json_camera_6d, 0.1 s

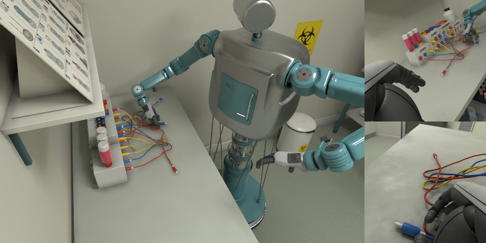R -130 8 1501, 53 63 57, 7 64 -77, 11, tips 18 29 107, 18 65 107, 7 43 74. L 335 164 943, -9 48 87, 98 21 -1, 96, tips 15 12 123, 21 -106 124, 4 -106 125. Base. Camera 978, 0 -77 -64
{"right": {"position": [-0.130, 0.008, 1.501], "rotation": [0.844, -0.449, -0.294, 0.070, 0.635, -0.769], "gripper": 0.011, "thumb": [0.018, 0.029, 0.107], "index": [0.018, 0.065, 0.107], "middle": [0.007, 0.043, 0.074]}, "left": {"position": [0.335, 0.164, 0.943], "rotation": [0.188, -0.853, 0.487, 0.978, 0.207, -0.014], "gripper": 0.096, "thumb": [0.015, 0.012, 0.123], "index": [0.021, -0.106, 0.124], "middle": [0.004, -0.106, 0.125]}, "base": [0.000, 0.000, 0.000]}

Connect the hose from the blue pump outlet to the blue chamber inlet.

{"right": {"position": [-0.120, 0.017, 1.510], "rotation": [0.844, -0.446, -0.296, 0.066, 0.635, -0.769], "gripper": 0.011, "thumb": [0.018, 0.028, 0.106], "index": [0.018, 0.066, 0.108], "middle": [0.007, 0.043, 0.073]}, "left": {"position": [0.336, 0.163, 0.943], "rotation": [0.188, -0.853, 0.487, 0.978, 0.207, -0.014], "gripper": 0.096, "thumb": [0.015, 0.012, 0.123], "index": [0.021, -0.106, 0.124], "middle": [0.004, -0.106, 0.125]}, "base": [0.000, 0.000, 0.000]}
